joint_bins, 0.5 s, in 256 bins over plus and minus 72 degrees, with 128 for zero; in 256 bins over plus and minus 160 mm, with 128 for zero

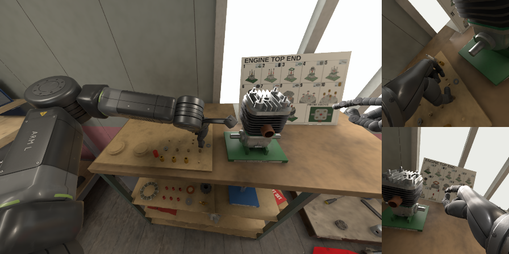R joints -17 117 38 122 -103 24 -111, 528 -192 179, 29 49 -82, 92 9 38, 0, tips 33 78 94, 29 110 121, 5 40 64, -10 38 59, -22 37 55. L joints 125 45 -108 122 66 -78 90, 501 166 41, 0 1 -100, -99 -17 0, 18, tips 17 -24 107, 17 -70 108, 7 -44 74, -10 -40 66, -21 -39 59. Torso joints 168. Base. Head 25 30. Camera 169 38 408, 68 37 -64, 41 -91 -8

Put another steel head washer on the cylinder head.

128 128 128 128 128 128 128 0 128 128 128 128 128 128 128 128 128 128 128 128 128 128 128 121 123 126 127 120 129 135 47 128 128 128 128 128 128 128 128 128 128 128 128 128 128 128 128 128 128 128 128 128
